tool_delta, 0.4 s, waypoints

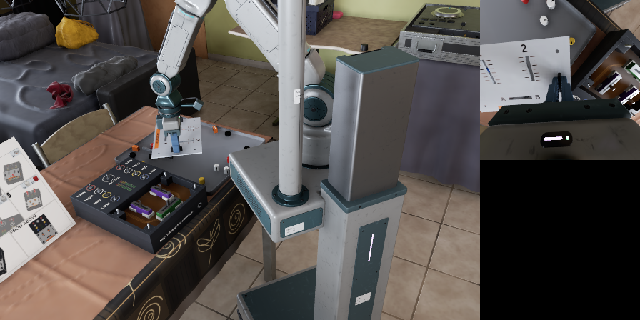R -242 713 1147, 0 100 0, 10 0 -99, 6. Base. Camera 842, -3 56 83, 100 6 0

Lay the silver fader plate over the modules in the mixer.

R502524499501501438494
